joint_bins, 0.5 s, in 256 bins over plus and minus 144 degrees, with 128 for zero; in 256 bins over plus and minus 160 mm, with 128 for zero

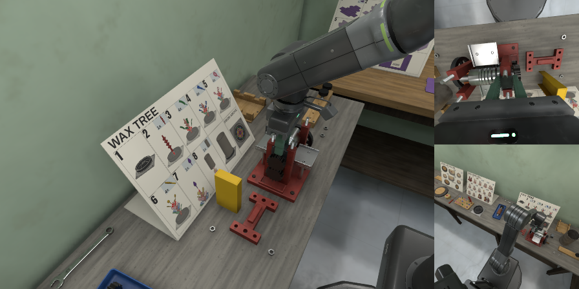R joints 9 30 98 0 52 -9, 469 -131 145, 0 0 -100, 0 100 0, 26. Torso joints 454. Camera 327 355 626, 42 -59 -69, -84 -54 -5

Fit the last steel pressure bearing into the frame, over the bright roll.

128 128 128 128 128 128 93 128
